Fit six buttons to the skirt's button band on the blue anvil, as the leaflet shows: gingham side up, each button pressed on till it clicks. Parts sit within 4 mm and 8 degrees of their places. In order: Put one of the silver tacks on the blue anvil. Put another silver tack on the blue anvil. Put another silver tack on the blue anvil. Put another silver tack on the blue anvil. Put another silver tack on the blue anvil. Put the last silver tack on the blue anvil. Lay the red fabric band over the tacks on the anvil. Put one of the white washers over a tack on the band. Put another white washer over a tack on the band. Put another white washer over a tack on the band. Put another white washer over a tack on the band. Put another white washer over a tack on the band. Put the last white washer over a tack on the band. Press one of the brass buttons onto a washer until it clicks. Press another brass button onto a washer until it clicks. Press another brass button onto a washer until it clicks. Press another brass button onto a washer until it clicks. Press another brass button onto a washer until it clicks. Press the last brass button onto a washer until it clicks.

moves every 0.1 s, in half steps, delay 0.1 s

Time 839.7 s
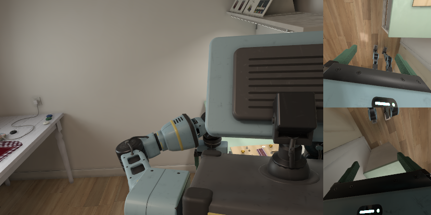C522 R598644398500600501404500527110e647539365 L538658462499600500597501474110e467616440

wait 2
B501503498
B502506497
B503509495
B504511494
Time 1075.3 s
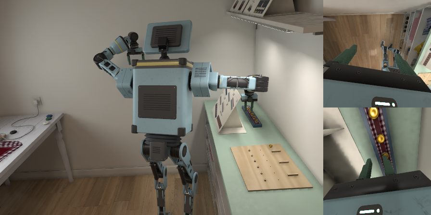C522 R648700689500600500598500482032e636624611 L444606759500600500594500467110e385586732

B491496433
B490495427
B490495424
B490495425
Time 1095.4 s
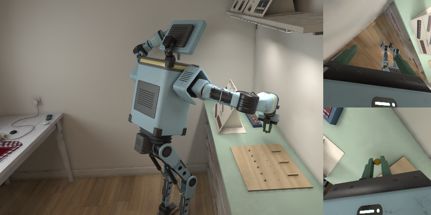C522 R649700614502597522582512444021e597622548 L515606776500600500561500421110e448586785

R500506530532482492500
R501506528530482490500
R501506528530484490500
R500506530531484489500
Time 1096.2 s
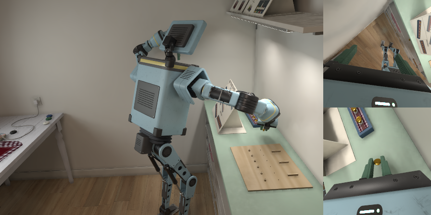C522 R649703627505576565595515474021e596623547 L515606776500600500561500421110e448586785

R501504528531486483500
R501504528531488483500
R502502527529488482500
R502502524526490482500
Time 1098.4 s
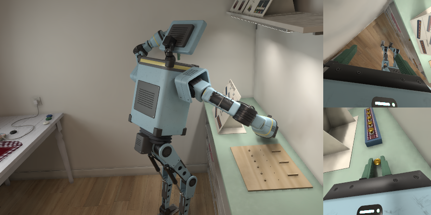C522 R649711637507547588600500491021e595640551 L515606776500600500561500421110e448586784

hold
hold
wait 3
R500500500500500500512
hold
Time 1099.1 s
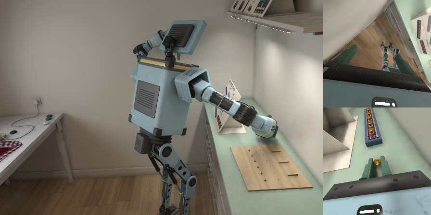C522 R649711637507547588600500491029e595639551 L515606776500600500561500421110e448586784

hold
hold
hold
hold
R500496500493498500500
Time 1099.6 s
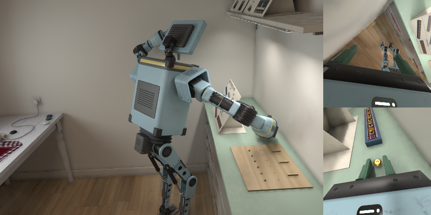C522 R649711637507548588600500492033e595639551 L515606776500600500561500421110e448586784

R500492500484498501500
R500490500476500502500
R498492499470500502500
R498496499465498503500
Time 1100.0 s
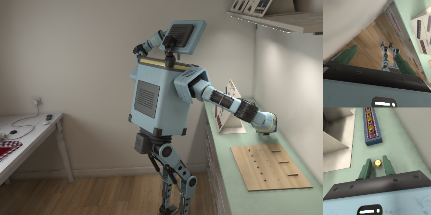C522 R649709637506561579600500492033e597633551 L515606776500600500561500421110e448586784

R498500499462500504500
R501502498462500504500
R500502497462500504500
R500502497462500504500
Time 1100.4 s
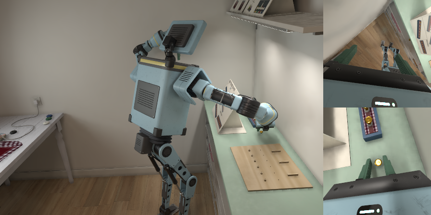C522 R649710637504581559600501493033e600630553 L515606776500600500561500421110e448586784

R501502496462500504500
R500502497460500502500
R502500497462500501500
R502498497463500502500
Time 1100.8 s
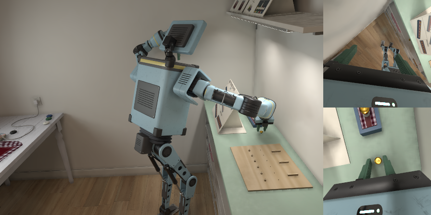C522 R649710636503594534600500493033e604632559 L515606776500600500561500421110e448586784

R500498497462500504500
R500498497465500503500
R500498497470500502500
R500496497476500502500
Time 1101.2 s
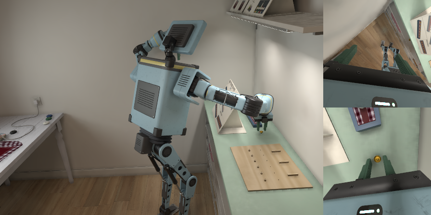C522 R649709635500600509600500492033e609635567 L515606776500600500561500421110e448586784

R500498497483500502500
R500498500492500501500
R500500500
hold
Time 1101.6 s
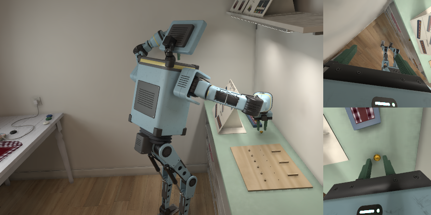C522 R649709635500600501600500492033e610636570 L515606776500600500561500421110e448586784

hold
hold
hold
R499502502
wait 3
R500510500
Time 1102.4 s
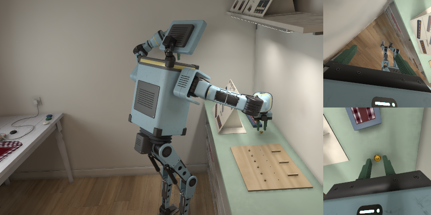C522 R649709635500600501600500492033e610636570 L515606776500600500561500421110e448586784

R501520498498500499500
R501520498
R500514500
R500508500
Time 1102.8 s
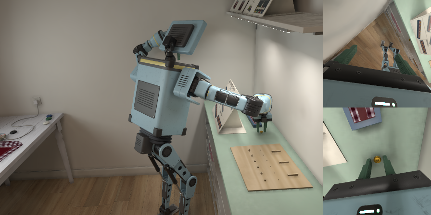C522 R649712635500600500600500492033e610637571 L515606776500600500561500421110e448586784

hold
hold
R500500500500500500467
hold
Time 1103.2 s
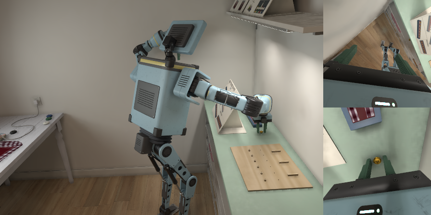C522 R649713635500600500600500492026e610638571 L515606776500600500561500421110e448586785

hold
hold
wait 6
R503482500
R503462500
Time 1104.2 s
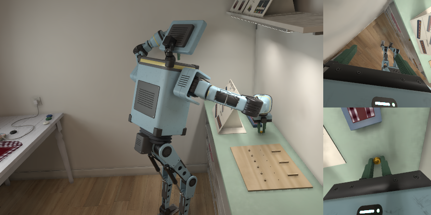C522 R649713635500600500600500492021e610637571 L515606776500600500561500421110e448586784

R504442498500504500500
R506436492500510500500
R515450484500520500500
R525474477500528500500
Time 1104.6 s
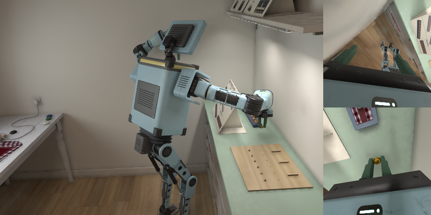C522 R651700634501600500599499487021e610633568 L515606776500600500561500421110e448586784

R527492475500530500500
R524496478500526500500
R518498483500520500500
R514500488500514500500
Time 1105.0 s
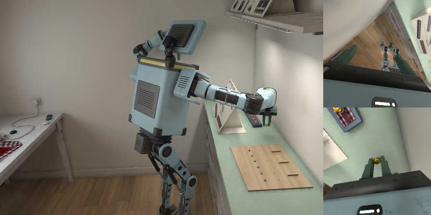C522 R656698628500600500594500465021e610632567 L515606776500600500561500421110e448586784

hold
R501502498500502500500
hold
hold
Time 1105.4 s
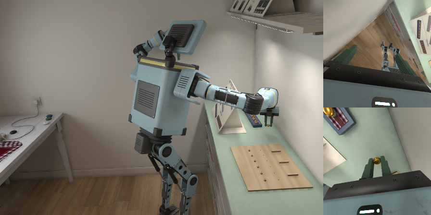C522 R657698628500600501593500462021e610632567 L515606776500600500561500421110e448586784

B500500501
B502501508
B505503520
B507506535
B510508548
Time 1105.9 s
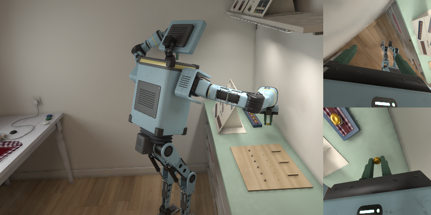C522 R659699639500600501595500468021e615632576 L508606779499600500566501425110e440586784

B512510559
B514511566
B515512570
B515512571
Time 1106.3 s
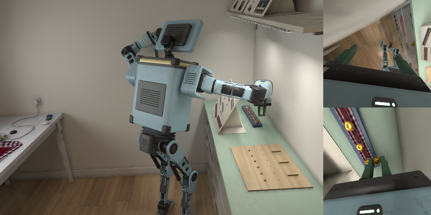C522 R659699680500600501599500487021e629632609 L485606787500600500579500439110e417586779

B514512570
B513511565
B512510556
B510508545
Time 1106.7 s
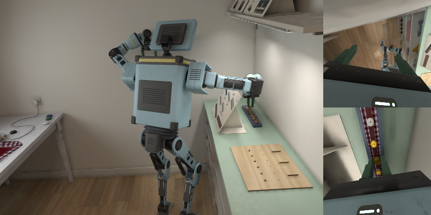C522 R651698720500600500600500507021e636632645 L459606791500600500590500456110e394586769

B507505532
B504502518
hold
hold
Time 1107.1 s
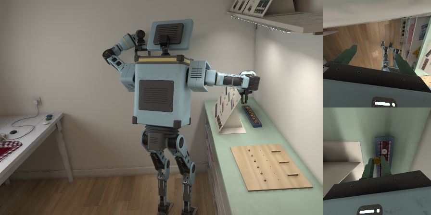C522 R648699732500600500599500513021e637632656 L451606791500600500592500462110e388586765

hold
hold
hold
R507500501500506500500
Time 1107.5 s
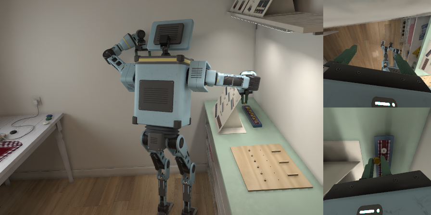C522 R648698732500600501599500513021e637632656 L451606791500600500592500462110e388586765

R515500500500514500500
R520500502500518500500
R522500501500520500500
R520500502499518498500
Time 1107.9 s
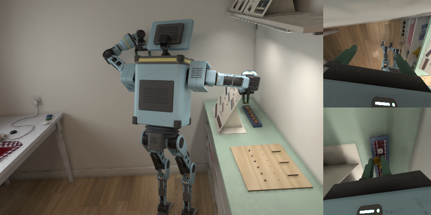C522 R652699732500600500600500500021e637632657 L451606791500600500592500462110e388586765

R514500503499514498500
R507500501
R502500499500502500500
hold
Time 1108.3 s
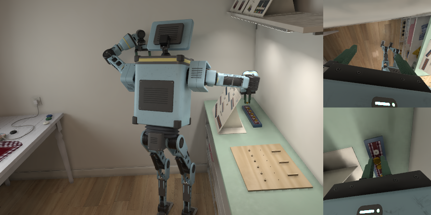C522 R654699732500600500600500494021e636632658 L451606791500600500592500462110e388586765

R500500500
R501502502
R500514506
R500526511
R500528511
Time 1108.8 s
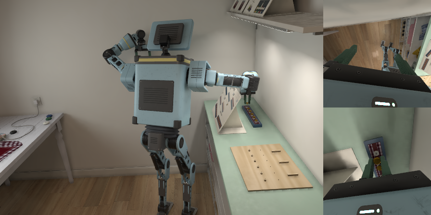C522 R654702734500600500600500494021e636634659 L451606791500600500592500462110e388586765

R499524509
R499518503
R500514500
R500512500501500502500
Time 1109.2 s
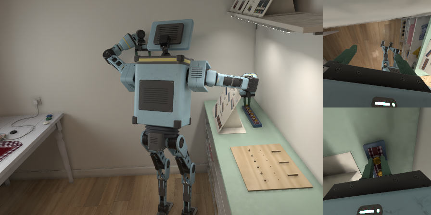C522 R654706735500600500600500494021e636636661 L451606791500600500592500462110e388586765

R500512500
R500512500
R500514500
R500514500
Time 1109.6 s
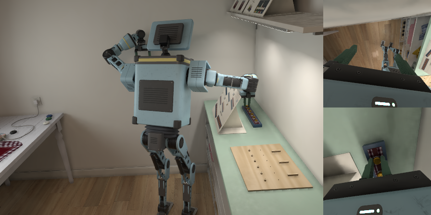C522 R654707735500600501600500494021e635636661 L451606791500600500592500462110e388586765

hold
hold
R499506498
R499500498498500501510
R500498500
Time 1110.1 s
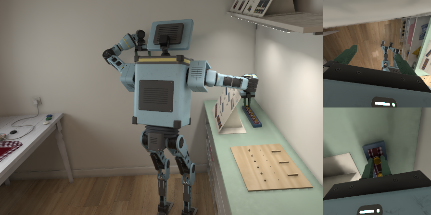C522 R654707735500600501600500494021e635636661 L451606791500600500592500462110e388586765

hold
hold
hold
R500500500
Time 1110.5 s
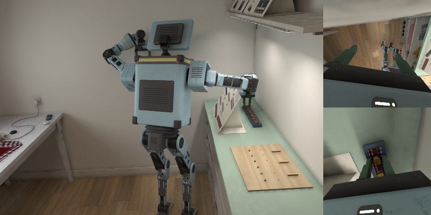C522 R654707735499600500600501494031e635636661 L451606791500600500592500462110e388586765

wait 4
R499500498
hold
hold
hold
R500484500
